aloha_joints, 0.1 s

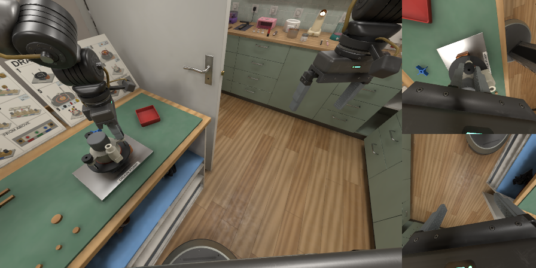R joints -29 140 53 117 -77 42 157, 425 -318 1125, 0 0 -100, 0 100 0, 110. L joints 129 32 -122 116 -67 25 -77, 475 242 1003, 0 0 -100, -92 -38 0, 24. Torso joints 666. Camera 130 -5 1360, 67 -4 -74, -6 -100 0
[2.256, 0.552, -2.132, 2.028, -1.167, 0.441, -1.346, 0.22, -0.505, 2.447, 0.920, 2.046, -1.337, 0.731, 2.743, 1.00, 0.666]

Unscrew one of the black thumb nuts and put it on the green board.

[2.240, 0.561, -2.107, 2.029, -1.189, 0.434, -0.796, 0.17, -0.505, 2.446, 0.920, 2.049, -1.336, 0.730, 2.745, 1.00, 0.666]
